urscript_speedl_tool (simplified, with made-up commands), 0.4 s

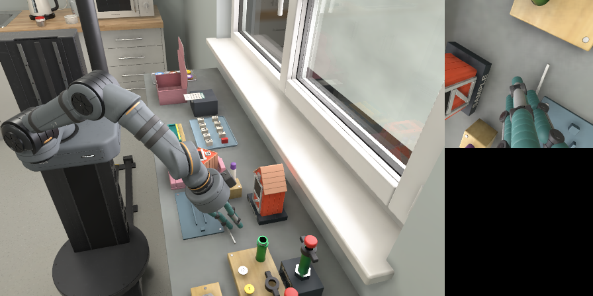R 42 706 619, 43 89 17, -11 24 -96, 20. Camera 1557, 1 58 81, 100 -1 0

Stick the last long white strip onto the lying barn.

speedl(in_tool([-0.002, 0.002, 0.005, 0.00, 0.00, 0.00]), a=5)
rq_move(215)
